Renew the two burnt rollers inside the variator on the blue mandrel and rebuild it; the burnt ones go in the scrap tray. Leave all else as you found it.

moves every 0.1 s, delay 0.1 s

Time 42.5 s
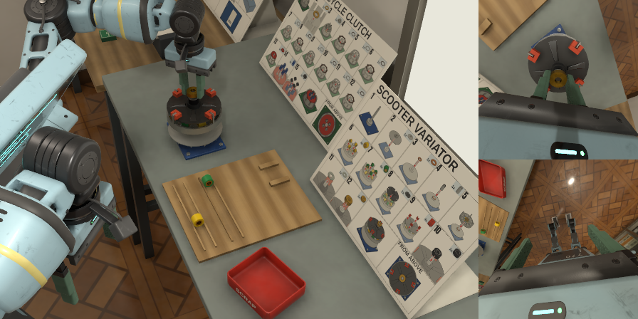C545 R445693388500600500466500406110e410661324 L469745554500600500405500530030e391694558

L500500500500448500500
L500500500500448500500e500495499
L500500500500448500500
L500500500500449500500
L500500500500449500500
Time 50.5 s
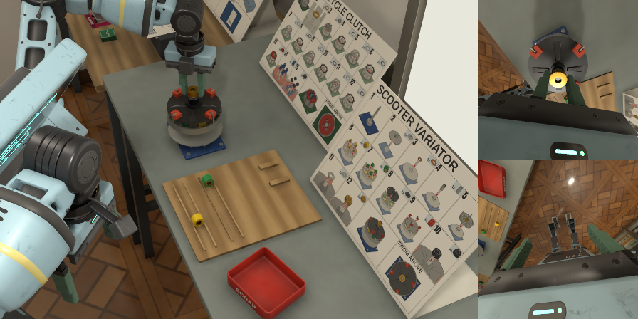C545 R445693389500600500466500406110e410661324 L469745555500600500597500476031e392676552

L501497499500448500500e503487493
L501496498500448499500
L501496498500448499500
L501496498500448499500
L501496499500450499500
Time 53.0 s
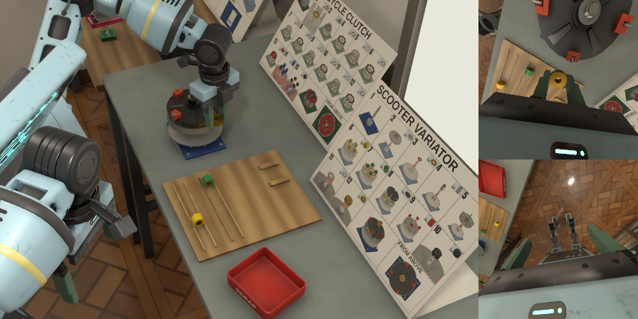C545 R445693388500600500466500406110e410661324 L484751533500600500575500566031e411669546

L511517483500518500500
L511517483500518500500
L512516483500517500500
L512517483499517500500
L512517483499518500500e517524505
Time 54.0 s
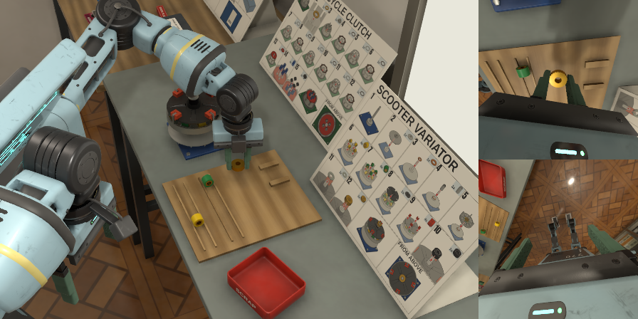C545 R445693388500600500466500406110e410661324 L496771515500600500600500506031e431691551

L501518498
L501512499
L501505499
hold
hold
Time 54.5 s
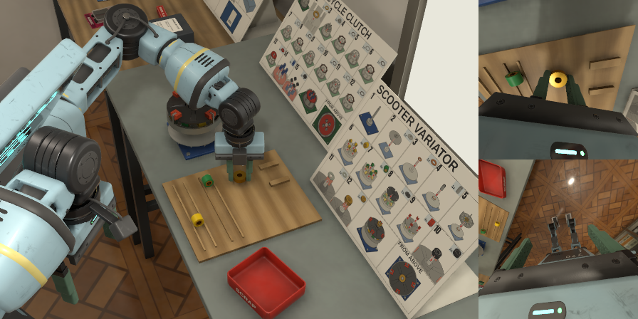C545 R445693388500600500466500406110e410661324 L497778514500600500600500501031e433698551

hold
L500500500500500500515
hold
hold
hold
L500496500
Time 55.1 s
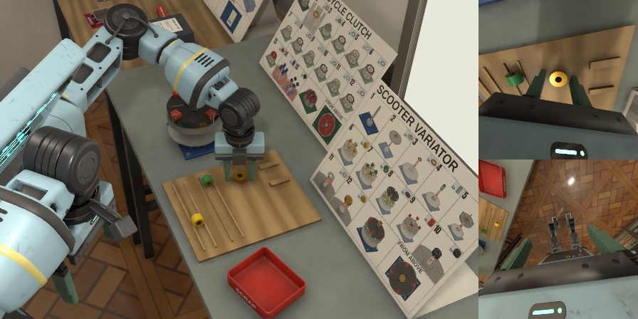C545 R445693388500600500466500406110e410661324 L497778514500600500600500501046e433698551

L499489500
L497480503500498500500
L494471508500494500500
L489467516500489500500
L483469524500485500500
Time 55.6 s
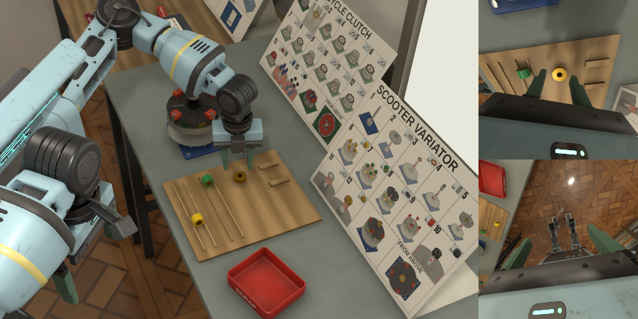C545 R445693388500600500466500406110e410661324 L496770516500600500600500505046e430691551

L480472530500483500500
L479473531500483500500
L479474531500483501500
L479474531500483501500
L479475531500483500500
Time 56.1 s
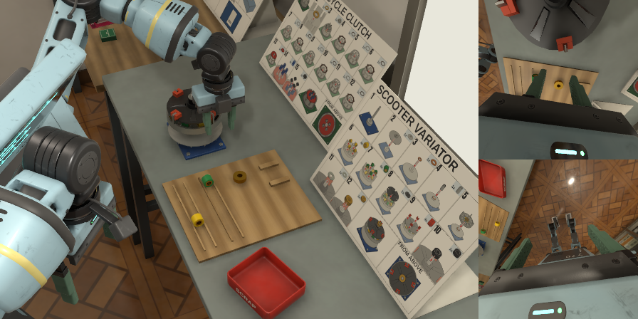C545 R445693388500600500466500406110e410661324 L484752533500600500593500538046e414674549

L478476532500483500500
L478477532500483500500
L478478532500483500500
L481481528500485501500
L486485521500489501500
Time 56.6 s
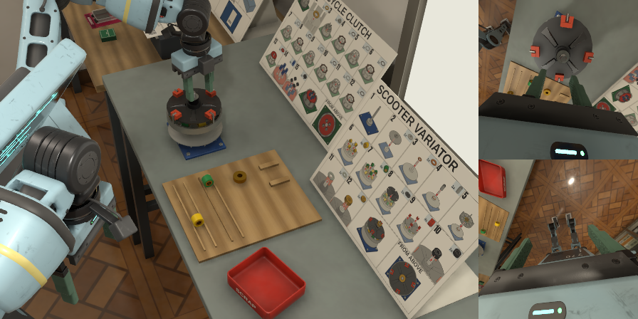C545 R445693388500600500466500406110e410661324 L473741548500600500578500563046e398666546

L491491513501494500500
L496497505501497500500
hold
hold
L501500500
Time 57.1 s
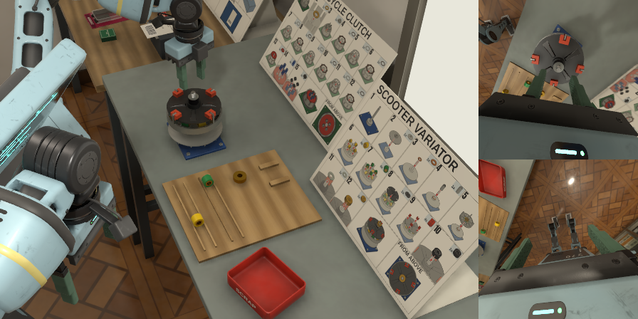C545 R445693388500600500466500406110e410661324 L469737554500600500570500572046e393664544

L501507500
L500518501
L500527501
L500531500
L500529500
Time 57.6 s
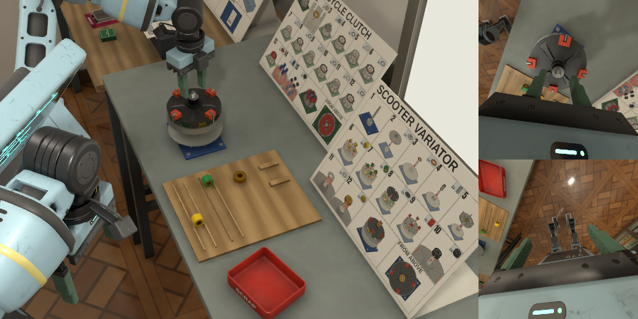C545 R445693388500600500466500406110e410661324 L469745555500600500570500571046e395666546

L500520500
L500511500
L500505500
L500501500
hold
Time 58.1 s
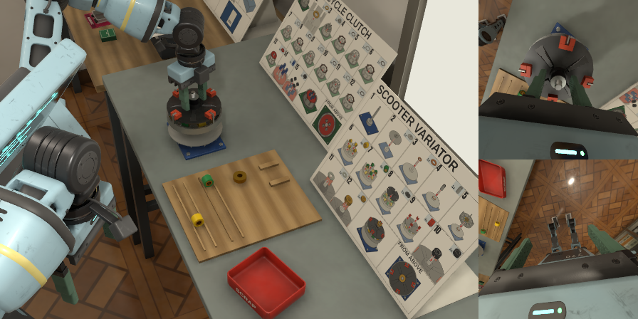C545 R445693388500600500466500406110e410661324 L469753554500600500570500571046e397668547

L500499500500500500460
L500500500499500500460
L500500500500500500460
L500500500500500500490
L500500500500500500490
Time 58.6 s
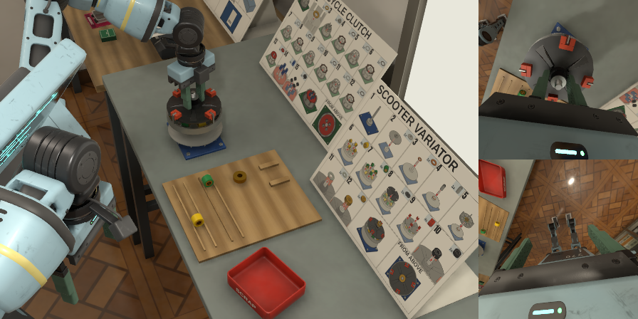C545 R445693388500600500466500406110e410661324 L469753554500600500570500571034e397668547

L500500500500500500490
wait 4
L500495500
L500489500
L500480500
L500473500
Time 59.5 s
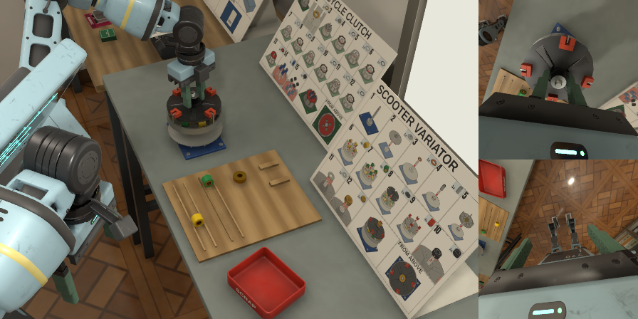C545 R445693388500600500466500406110e410661324 L469751554500600500570500571034e397668547

L501465500
L503464500
L516474503
L531487506
L540500508
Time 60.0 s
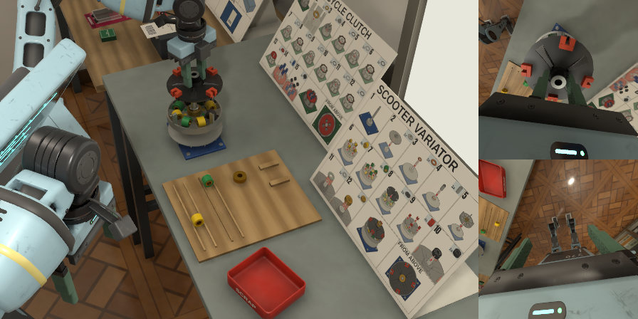C545 R445692388500600500466500406110e410661324 L471735555500600500570500571034e396664545

L543507509
L542510509
L542511509
L540515508
L537521507
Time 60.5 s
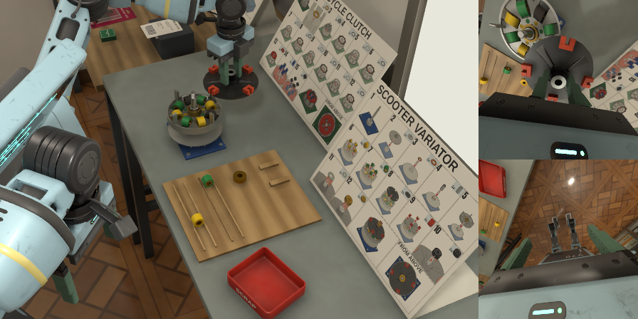C545 R445693388500600500466500406110e410661324 L491738560499600500570501572034e418673547

L527531505
L518538504
L514541502
L513541502
L511542502
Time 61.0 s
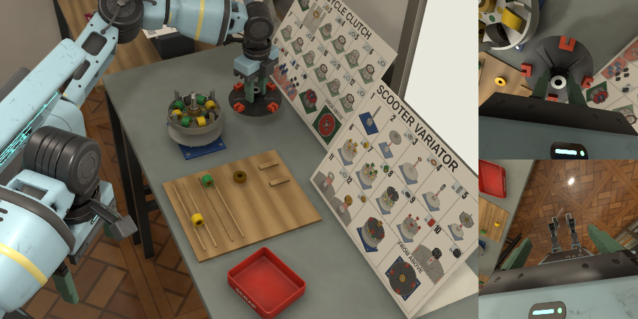C545 R445693388500600500466500406110e410661324 L507757563499600500569501572034e433687548

L509539501500501500500
L505530500
L502520499
L501512499
L500508499
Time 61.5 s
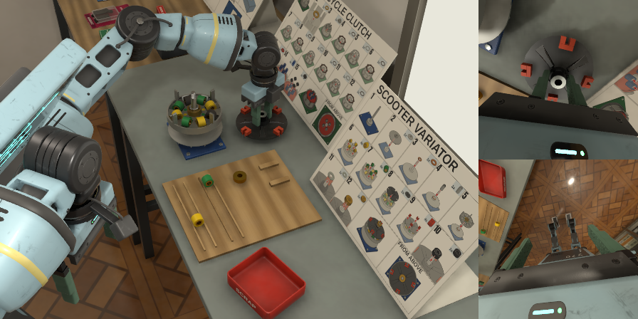C545 R445693388500600500466500406110e410661324 L511776564499600500570501572034e439697548

L500504500
hold
hold
hold
L500499500500500500510
hold
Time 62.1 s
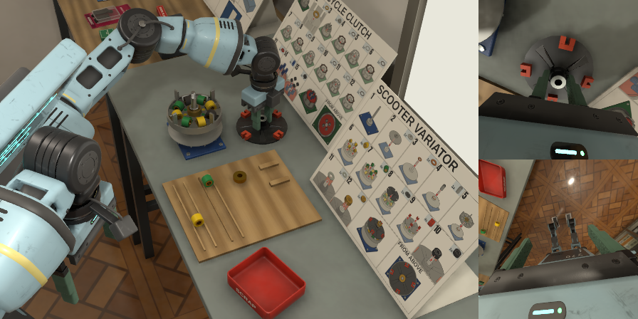C545 R445693388500600500466500406110e410661324 L511778564500600500570501572034e440698548

hold
hold
L499498500
L499492500e499493499
L500483500
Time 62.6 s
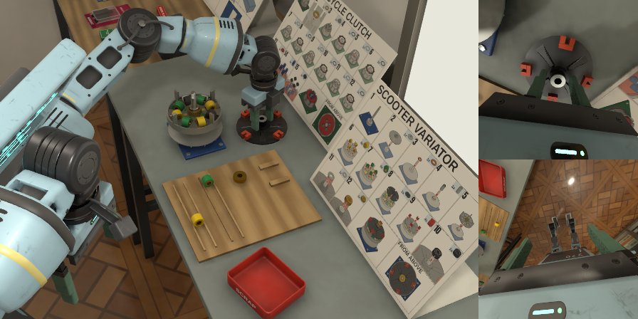C545 R445693388500600500466500406110e410661324 L511778564500600500570501572044e440698548

L499473500
L494467500500502500500e488482501
L485464501500505500500e482475502
L477463502500507500500
L470464502500509500500
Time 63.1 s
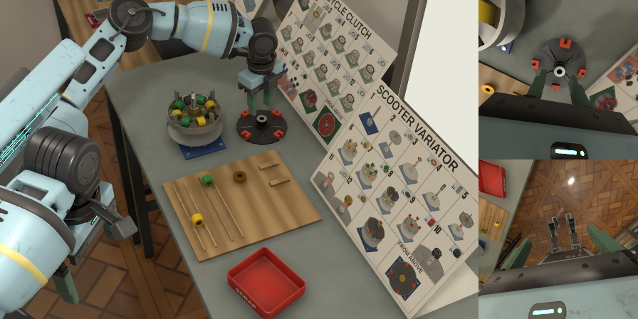C545 R445693388500600500466500406110e410661324 L508763564500600500573500569044e435689548

L465467501500509500478
L461472502500509501500
L458480502500510501500e462473498
L454490502500510501500
L453497501500509501500
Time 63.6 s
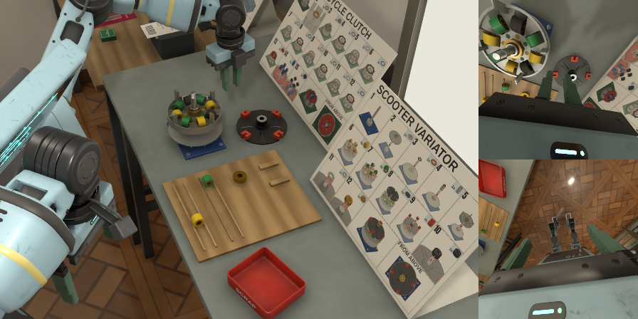C545 R445693388500600500466500406110e410661324 L489747565500600500584500555022e415674549

L454500501500509501500
L459500502500509500500
L469501501500507500500
L480501500
L492500500499501501500
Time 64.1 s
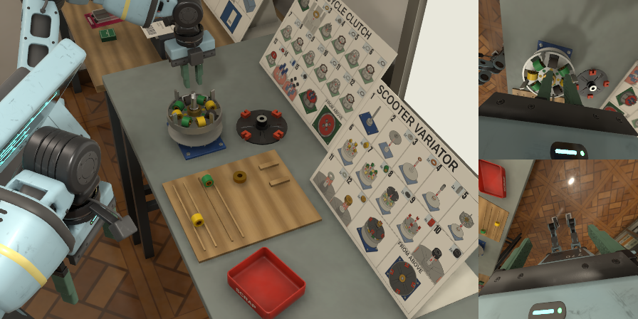C545 R445693388500600500466500406110e410661324 L466746565500600500591499541022e394668547

hold
hold
hold
L500511500501500500500
L499522501
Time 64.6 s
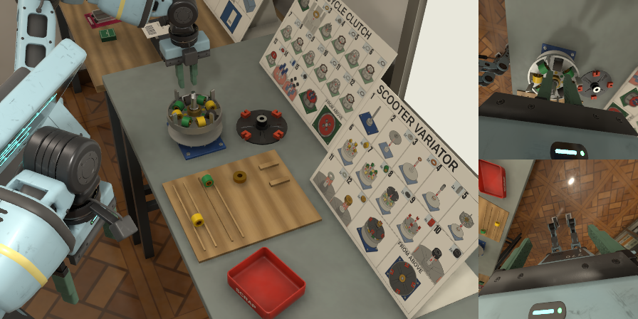C545 R445693388500600500466500406110e410661324 L464746565500600499592501540022e393667547

L500522501
L501517500
L500513499
L500509500
L500505500
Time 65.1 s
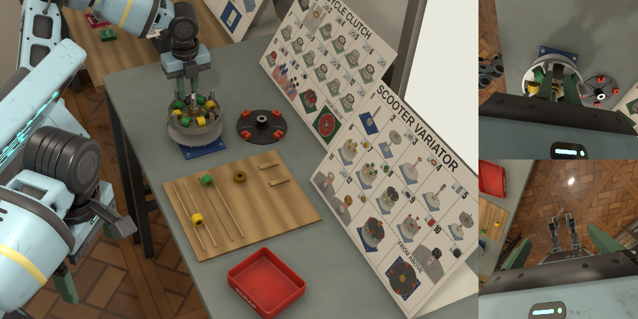C545 R445693388500600500466500406110e410661324 L464756565500600500592500539022e395670548

hold
L500500500
L500499500500500500478
hold
hold
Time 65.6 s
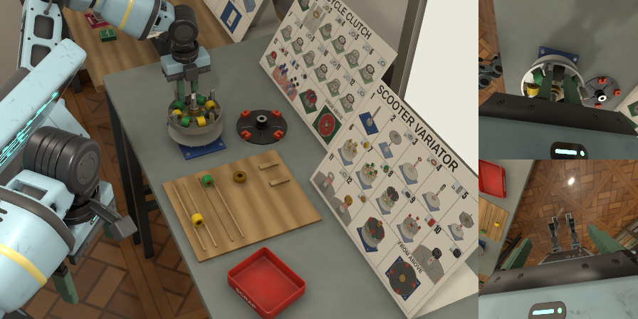C545 R445693388500600500466500406110e410661324 L464758565500600500592500540019e395670549

hold
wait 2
L500495500
L500489500
L500481500
L500474499
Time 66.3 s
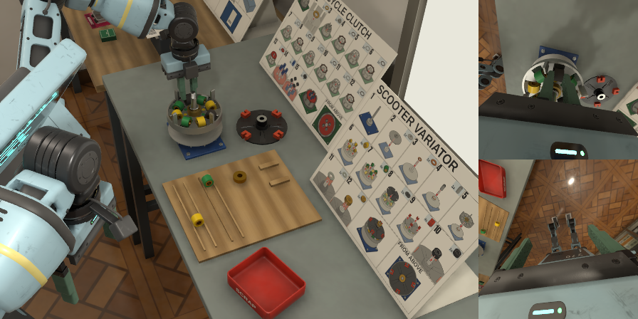C545 R445693388500600500466500406110e410661324 L464755565500600500592500540018e395670548

L502463492500501500500
L506457483500502500500
L511467468500503500500e498497498
L516482456500503500500e506501501
L519497450500502500500e515499500
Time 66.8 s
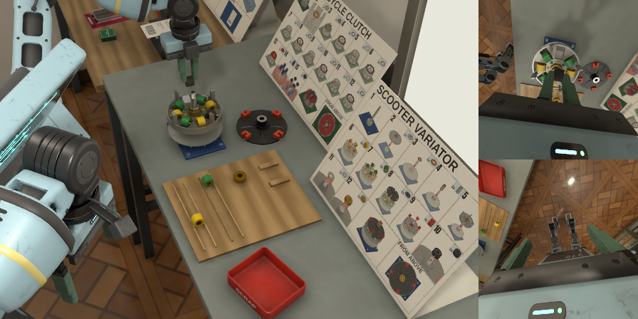C545 R445693388500600500466500406110e410661324 L467737557500600501593500537018e392665545

L519507448500502500500
L519510448499503500500
L519510448499503500500
L519511448499502500500
L519511448500502500500
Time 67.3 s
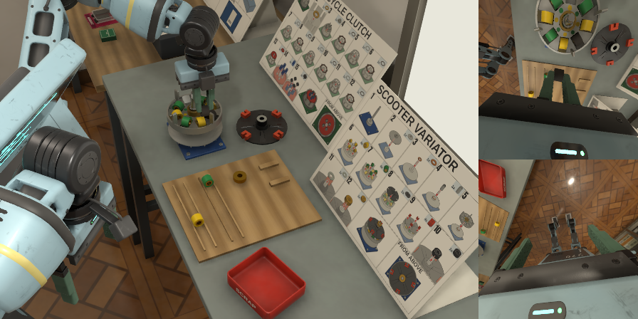C545 R445693388500600500466500406110e410661324 L478739529500600501595500533018e404664544

L520511448500503499500
L519511448499503499500
L519510448499502500500
L519510447499502500500e542494473
L520510447499503499500
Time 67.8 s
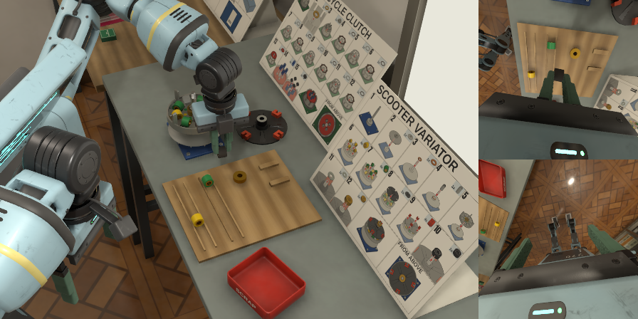C545 R445693388500600500466500406110e410661324 L488745501500600501596500529018e426664538

L520510448500503499500
L519511447500503500500
L519511447499503500500e537501462
L520511447e537512469
L520510448499502499500e537520473
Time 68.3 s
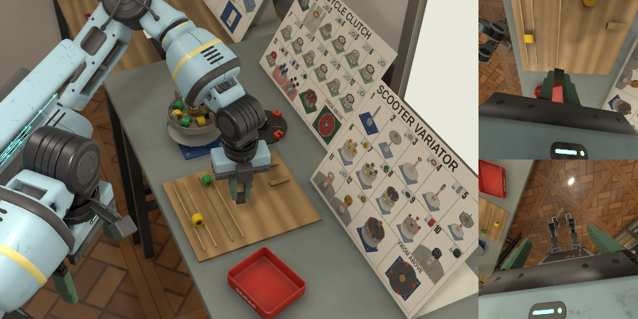C545 R445693388500600500466500406110e410661324 L499751473499600501597500524018e448661519

L520510447500503499500e536524472
L519510447500503499500e534526468
L519511447499503500500e531529468
L518510450e527529467
L514508461499502500500e520524472
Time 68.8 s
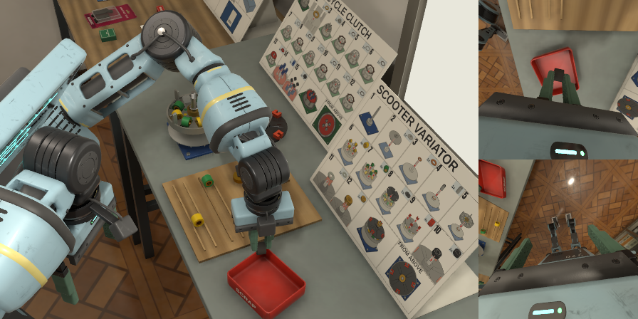C545 R445693388500600500466500406110e410661324 L509756445500600501598500520018e467674502

L510505473e513517480
L506502486500501499500e506508489
L502501496
hold
hold
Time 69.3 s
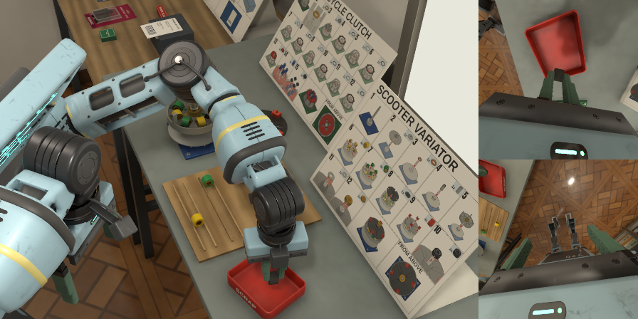C545 R445693388500600500466500406110e410661324 L514759432500600501598500518018e473682493

hold
L500509508e502511511
L501520515e503517516
L501529513e504518511
L500531506
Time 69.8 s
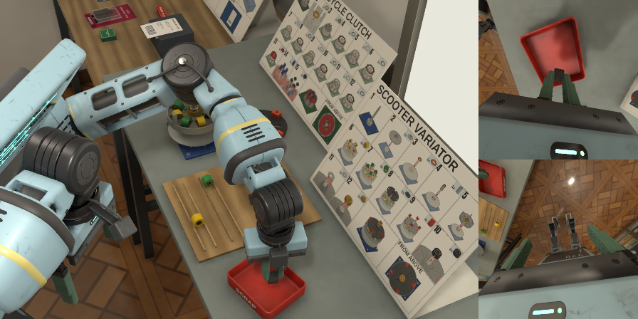C545 R445693388500600500466500406110e410661323 L514764436500600501598500518018e474686496

L500527502
L500519500
L500509500
hold
hold
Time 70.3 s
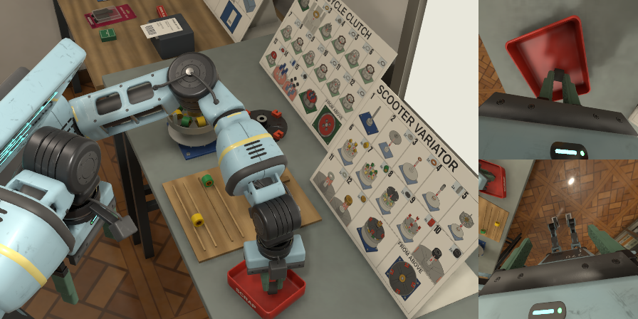C545 R445693388500600500466500406110e410661324 L514775437500600501598500518018e476691497

hold
L500501500500500500510
L500501500500500500508
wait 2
L500499500
L500494500
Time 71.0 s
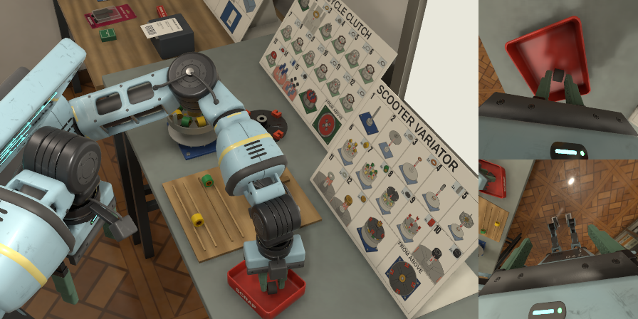C545 R445693388500600500466500406110e410661324 L514775437500600501598500518026e476691497

L500488500
L499481501
L498476502500501500500
L493477507500506500500
L488482513500513500500
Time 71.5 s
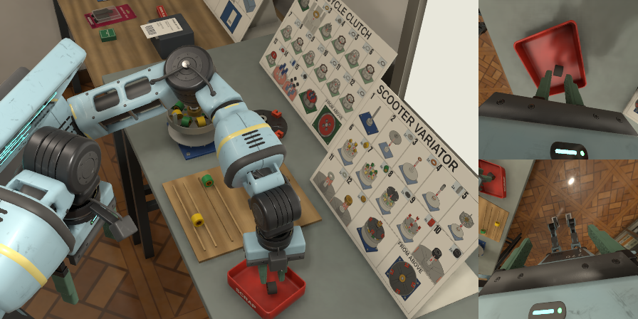C545 R445693388500600500466500406110e410661324 L514767438500600500599500517026e474687498

L484489517500517500500
L482494520500518501507
L481498521500518501500
L481499521500518500500
L481499520501518500500e489506526
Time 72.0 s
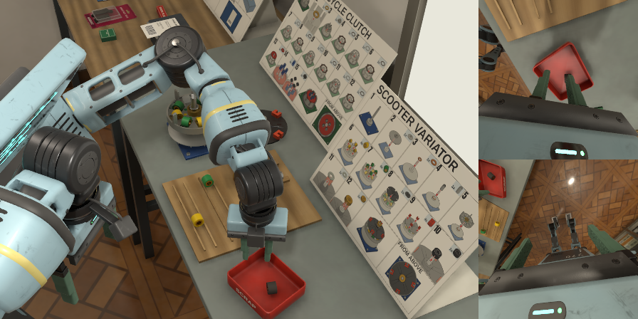C545 R445693388500600500466500406110e410661324 L505761447500600500599500487033e469685511

L481498520501518500500
L481498521500518501500
L481498521500518501500
L480499521500518501500
L481499520500518500500
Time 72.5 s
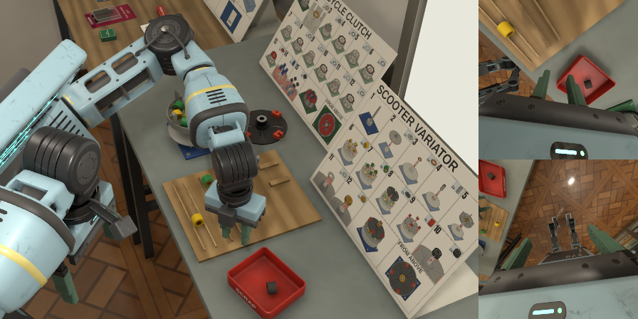C545 R445693388500600500466500406110e410661324 L494761458500600500589500454033e461688525

L481499521501518500500
L481499521501518500500
L481498521500519500500
L481498520500518501500
L481499520500518501500
